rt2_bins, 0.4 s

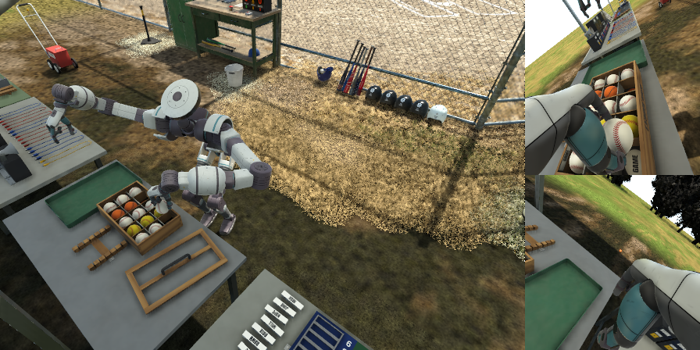R 530 -593 339, 1 1 -100, 99 -16 0, 50, tips 21 10 153, 21 106 155, 9 54 93. L 661 117 152, 0 0 -100, -7 100 0, 43, tips 21 -14 153, 21 -101 154, 9 -55 78. Base. Camera 1503 1026 1355, -69 -27 -67, -35 94 -1

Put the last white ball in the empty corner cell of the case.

0 128 128 128 128 128 128 148 128 128 128 128 128 128 128 128 128 136 145 97 128 127 129 195 128 128 128 128 128 128 128 128 128 128 128 128
